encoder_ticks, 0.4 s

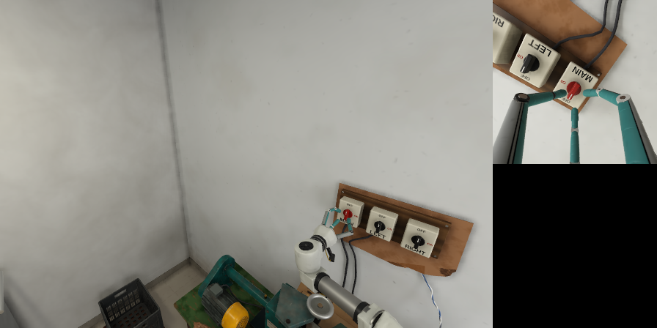R joints 113 15 -121 65 26 -72 10, 927 -202 1438, 86 -51 0, 51 86 -3, 39, tips 0 -26 199, 22 13 200, -23 13 200. Torso joints 418. Base. Camera 79 15 1983, 91 20 -36, 22 -98 0
3329,2217,673,2785,2348,1228,2167,39,0,-26,199,22,13,200,-23,13,200,418,0,0,2048

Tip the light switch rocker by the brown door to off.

3370,2330,674,3104,2271,1143,2246,24,0,-19,199,14,8,200,-15,9,200,418,0,0,2048
